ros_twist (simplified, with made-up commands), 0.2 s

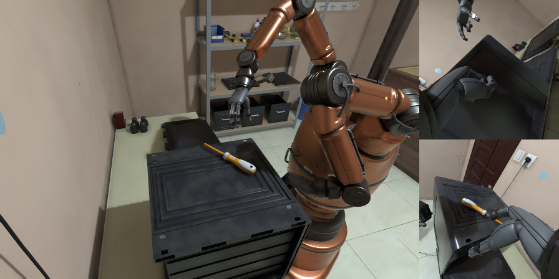R 493 7 389, -9 38 -92, 81 57 15, 79, tips 13 -6 105, 20 84 106, 5 87 106, -9 34 55. L 407 172 208, 44 -36 -82, -63 53 -57, 0, tips 29 -54 86, 17 -36 53, 5 -33 54, -8 -32 49. Camera 776 612 788, -21 -78 -59, -97 26 1

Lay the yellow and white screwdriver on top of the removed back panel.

right_twist: {linear: {x: 0.147, y: 0.225, z: -0.012}, angular: {x: -0.94, y: -0.36, z: 0.00}}
right_gripper: {position: 0.071}
right_thumb: {thumb_x: 0.000, thumb_y: -0.042, thumb_z: -0.013}
right_index: {index_x: 0.005, index_y: 0.021, index_z: -0.008}
right_middle: {middle_x: 0.000, middle_y: 0.019, middle_z: -0.005}
right_ring: {ring_x: 0.000, ring_y: 0.000, ring_z: 0.005}
left_twist: {linear: {x: 0.000, y: 0.000, z: 0.000}, angular: {x: 0.00, y: 0.00, z: 0.00}}
left_gripper: {position: 0.000}
left_thumb: {thumb_x: 0.000, thumb_y: 0.000, thumb_z: 0.000}
left_index: {index_x: 0.000, index_y: 0.000, index_z: 0.000}
left_middle: {middle_x: 0.000, middle_y: 0.000, middle_z: 0.000}
left_ring: {ring_x: 0.000, ring_y: 0.000, ring_z: 0.000}
